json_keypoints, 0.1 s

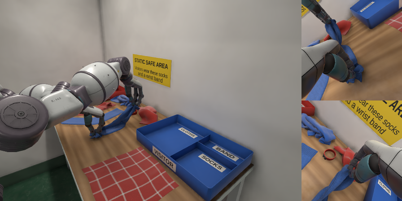R 797 -124 130, 0 0 -100, 95 31 0, 0, tips 20 54 151, 30 69 154, 5 66 153. L 569 -130 22, -1 0 -100, -100 -2 1, 0, tips 19 -48 154, 27 -66 155, 6 -64 154. Base. Camera 382 -884 477, 54 76 -36, 82 -57 1
{"right": {"points": [797.7, -124.1, 249.6, 787.9, -127.4, 129.7, 806.9, -121.1, 129.6], "thumb": [20.2, 54.3, 150.7], "index": [29.6, 69.4, 154.3], "middle": [5.3, 65.6, 152.7]}, "left": {"points": [570.3, -129.6, 141.8, 559.4, -129.7, 21.9, 579.4, -129.3, 21.8], "thumb": [19.4, -48.0, 153.8], "index": [27.2, -66.3, 155.1], "middle": [6.3, -64.5, 154.4]}, "base": [0.0, 0.0, 0.000]}

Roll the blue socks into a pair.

{"right": {"points": [796.1, -119.9, 251.1, 786.2, -123.1, 131.2, 805.2, -116.8, 131.1], "thumb": [25.4, 77.2, 140.5], "index": [28.9, 50.3, 146.2], "middle": [6.5, 60.1, 150.2]}, "left": {"points": [568.2, -125.1, 149.8, 557.3, -125.0, 29.9, 577.3, -124.9, 29.8], "thumb": [25.5, -83.3, 138.7], "index": [28.9, -43.2, 145.0], "middle": [6.9, -54.3, 149.3]}, "base": [-0.1, -0.1, 0.000]}
